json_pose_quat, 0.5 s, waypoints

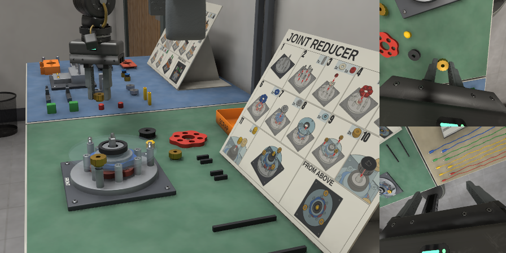R 517 -350 370, 0 0 -100, 0 -100 0, 110. L 438 370 112, 0 -1 -100, -95 31 0, 26. Base. Camera 480 -656 398, 15 93 -34, 99 -16 1
{"right": {"position": [0.517, -0.350, 0.370], "rotation": [0.000, -1.000, 0.000, 0.000], "gripper": 0.110}, "left": {"position": [0.438, 0.370, 0.112], "rotation": [0.004, 0.587, -0.810, 0.001], "gripper": 0.026}, "base": [0.000, 0.000, 0.000]}

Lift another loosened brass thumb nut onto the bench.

{"left": {"position": [0.443, 0.415, 0.050], "rotation": [0.001, 0.446, -0.895, 0.000], "gripper": 0.000}}
